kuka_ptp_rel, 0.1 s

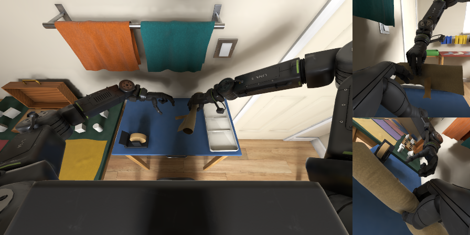R joints 109 36 -143 106 -16 11 102, 477 -88 943, 3 11 -99, 27 96 12, 7, tips 14 29 103, 20 48 105, 5 47 105, -8 36 47, -18 35 43. L joints 57 42 -75 85 137 -52 -42, 471 48 963, -47 -55 -69, -50 81 -31, 62, tips 13 -2 104, 20 -76 105, 6 -77 106, -8 -34 55, -18 -33 50. Torso joints 782. Base. Head 0 58. Camera 123 0 1437, 53 0 -85, 0 -100 0

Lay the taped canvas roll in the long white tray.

R: PTP_REL {A1 0.05, A2 0.20, A3 0.09, A4 0.06, A5 0.00, A6 0.10, A7 -0.07}
R: GRIP(0.0)
L: PTP_REL {A1 0.92, A2 0.03, A3 -0.98, A4 -0.12, A5 0.14, A6 -0.12, A7 4.11}
L: GRIP(62.3)
